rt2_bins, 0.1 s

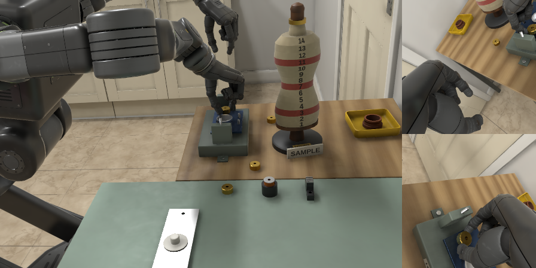R 465 34 60, -1 -1 -100, 79 61 -1, 7, tips 15 31 124, 15 64 126, 7 43 73, -10 40 65, -21 39 59. L 450 246 138, 0 0 -100, -86 51 0, 18, tips 15 -24 125, 16 -70 126, 6 -44 74, -10 -41 66, -22 -39 60. Base. Camera 559 -919 518, -15 86 -48, 99 11 -10

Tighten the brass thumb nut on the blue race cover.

0 128 128 128 128 128 84 255 128 128 128 128 128 128 128 128 127 128 128 127 128 128 128 128 128 128 128 128 128 207 128 128 128 128 128 128 128 128 128 128 128 128 128 128 128 128 128 128
